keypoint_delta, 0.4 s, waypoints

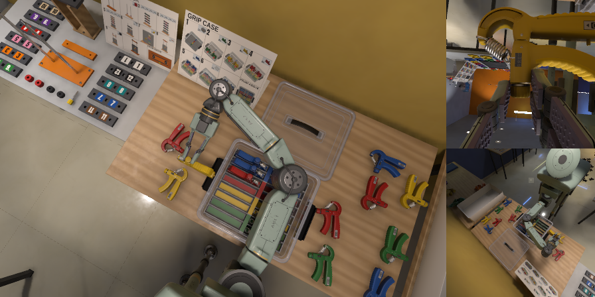R -115 830 184, -44 42 -79, 89 7 -45, 22. Base. Camera 1090, 0 97 24, 100 0 0

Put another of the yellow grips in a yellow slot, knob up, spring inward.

R499500500509500496493499504 B500421500
